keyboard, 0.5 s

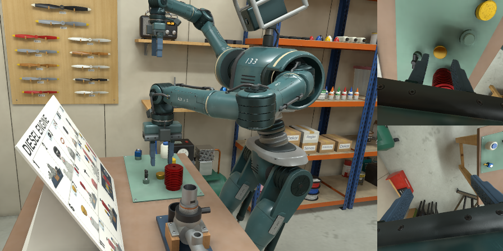R -134 35 1284, 0 100 0, 29 0 -96, 110. L -67 344 848, 1 100 0, 96 -1 29, 42. Base. Camera 403, 1 26 97, 100 -5 0

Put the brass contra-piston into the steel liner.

L> a1 f16 w3
